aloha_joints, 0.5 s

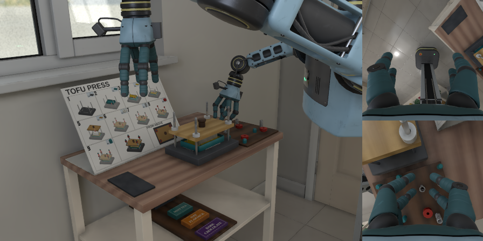R joints 88 117 -110 104 -75 54 -145, 316 -531 76, 32 22 -92, 55 -83 0, 27, tips 19 -21 131, 19 22 131, -19 22 131, -19 -21 131. L joints 119 24 -99 80 -65 97 -35, 495 86 347, 0 0 -100, 0 -100 0, 112, tips 19 66 131, 19 -66 131, -19 -66 131, -19 66 131. Torso joints 688. Base. Camera 335 778 489, 11 -95 -31, -99 -10 -3
[2.071, 0.414, -1.733, 1.392, -1.130, 1.697, -0.602, 1.00, 0.019, 0.066, 0.131, 0.019, -0.066, 0.131, -0.019, -0.066, 0.131, -0.019, 0.066, 0.131, 1.544, 2.037, -1.915, 1.824, -1.308, 0.948, -2.525, 0.24, 0.019, -0.021, 0.131, 0.019, 0.022, 0.131, -0.019, 0.022, 0.131, -0.019, -0.021, 0.131, 0.688, 0.000, 0.000, 0.000]

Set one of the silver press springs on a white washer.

[2.070, 0.413, -1.733, 1.391, -1.130, 1.697, -0.602, 1.00, 0.019, 0.066, 0.131, 0.019, -0.066, 0.131, -0.019, -0.066, 0.131, -0.019, 0.066, 0.131, 1.536, 2.001, -1.995, 1.788, -1.293, 0.864, -2.559, 0.24, 0.019, -0.021, 0.131, 0.019, 0.022, 0.131, -0.019, 0.022, 0.131, -0.019, -0.021, 0.131, 0.688, 0.000, 0.000, 0.000]
